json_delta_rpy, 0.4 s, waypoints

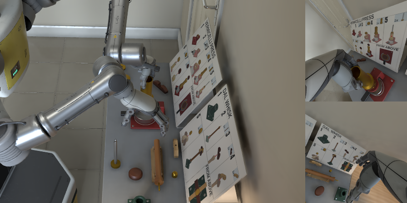R 663 -301 343, 0 0 -100, 100 0 0, 104, tips 9 -10 133, 25 112 135, 7 113 135, -11 113 131. L 611 66 202, 0 0 -100, -17 -99 0, 38, tips 14 -22 134, 26 -76 136, 7 -77 135, -11 -47 60. Camera 816 -1324 1397, -9 73 -68, 98 17 5

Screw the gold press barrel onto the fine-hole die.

{"right": {"position": {"x": -0.1, "y": -0.1, "z": 0.1}, "rotation": {"roll": 0.0, "pitch": -0.1, "yaw": 0.0}}, "left": {"position": {"x": 1.0, "y": -0.3, "z": -1.8}, "rotation": {"roll": 0.0, "pitch": 0.0, "yaw": -0.1}, "grip": 0.23, "thumb": {"thumb_x": 1.0, "thumb_y": -26.0, "thumb_z": -7.0}, "index": {"index_x": -2.0, "index_y": 14.4, "index_z": -4.2}, "middle": {"middle_x": -0.3, "middle_y": 12.5, "middle_z": -4.1}, "ring": {"ring_x": 0.0, "ring_y": 0.6, "ring_z": 0.1}}}
